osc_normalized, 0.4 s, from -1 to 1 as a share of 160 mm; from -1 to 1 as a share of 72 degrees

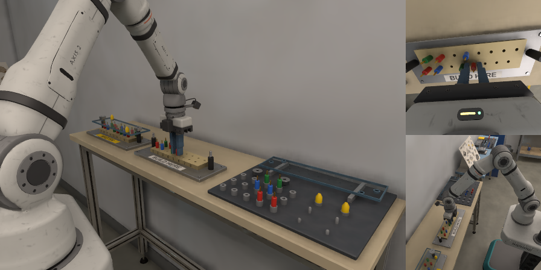R 522 257 42, 1 0 -100, 14 -99 0, 18. Base. Camera 48 -515 373, 58 76 -29, 80 -61 -1

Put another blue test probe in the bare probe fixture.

[0.008, -0.083, 0.269, 0.000, 0.000, 0.000, 0.68, 0.000, 0.000, 0.000]
